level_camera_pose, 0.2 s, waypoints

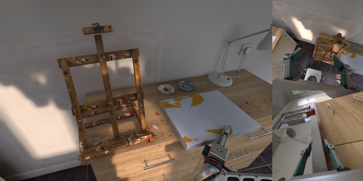R 420 584 433, 62 0 79, 0 100 0, 50. L -204 15 300, -18 86 48, 94 0 34, 122. Camera 603, 0 60 80, 100 0 0
R605646358562500579500600500050 L449504325482586548594500534122

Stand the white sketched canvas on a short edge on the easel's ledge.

R606646360562500579500600500050
